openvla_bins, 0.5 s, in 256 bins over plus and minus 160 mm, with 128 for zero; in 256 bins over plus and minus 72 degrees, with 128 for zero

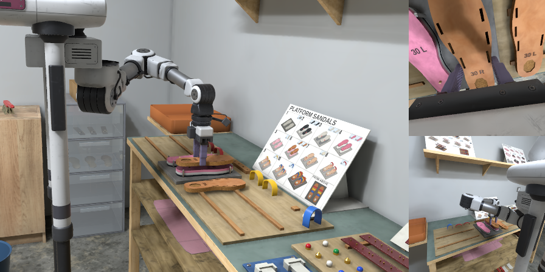R -17 79 1451, -6 97 24, 33 25 -91, 57. Base. Camera 508, 6 -97 -25

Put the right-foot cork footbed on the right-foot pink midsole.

128 134 129 128 128 128 109 128 128 128
